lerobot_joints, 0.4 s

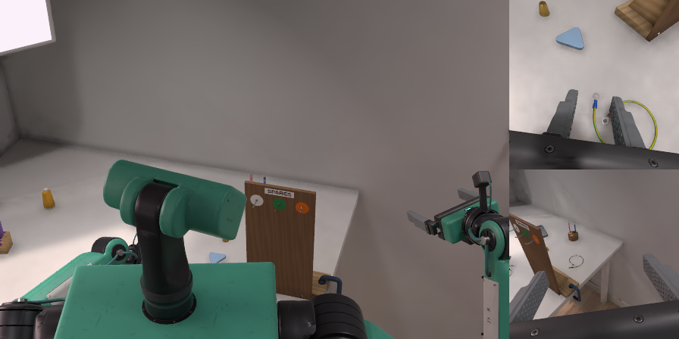R joints -4 47 61 131 -91 84 -17, 416 -497 1165, 89 33 -33, 39 -91 15, 110. L joints 38 32 -50 89 -106 49 -35, 659 73 780, 32 -71 -63, -91 -41 0, 38. Torso joints 604. Base. Camera -699 -132 2008, 83 0 -56, -1 -100 -2
{"right_j1.pos": -3.9, "right_j2.pos": 46.8, "right_j3.pos": 60.8, "right_j4.pos": 130.7, "right_j5.pos": -90.5, "right_j6.pos": 84.2, "right_j7.pos": -16.8, "right_grip.pos": 100, "left_j1.pos": 38.2, "left_j2.pos": 31.7, "left_j3.pos": -49.7, "left_j4.pos": 88.9, "left_j5.pos": -105.9, "left_j6.pos": 49.1, "left_j7.pos": -35.1, "left_grip.pos": 35, "t1.pos": 604.4, "forward.pos": 0.0, "left.pos": 0.0, "turn_left.pos": 0.0}

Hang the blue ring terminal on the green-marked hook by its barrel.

{"right_j1.pos": -3.9, "right_j2.pos": 46.8, "right_j3.pos": 60.8, "right_j4.pos": 130.7, "right_j5.pos": -90.5, "right_j6.pos": 84.2, "right_j7.pos": -16.8, "right_grip.pos": 100, "left_j1.pos": 38.1, "left_j2.pos": 31.6, "left_j3.pos": -49.7, "left_j4.pos": 88.9, "left_j5.pos": -106.0, "left_j6.pos": 48.9, "left_j7.pos": -35.1, "left_grip.pos": 35, "t1.pos": 604.4, "forward.pos": -0.1, "left.pos": -0.2, "turn_left.pos": 0.0}
